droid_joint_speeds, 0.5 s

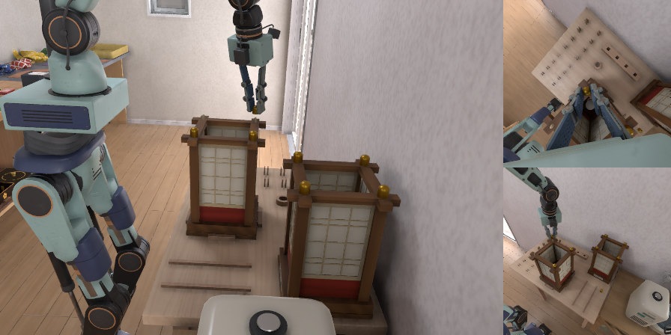R joints -6 19 -11 118 25 40 -81, 478 31 318, 13 20 -97, 85 -53 0, 18. Torso joints 432. Base. Camera 473 -1001 601, 0 91 -41, 100 2 4

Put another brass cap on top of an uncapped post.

[0.03, 0.04, 0.01, 0.02, 0.03, -0.05, -0.05, 0.94, 0.000, 0.000, 0.000, 0.000]
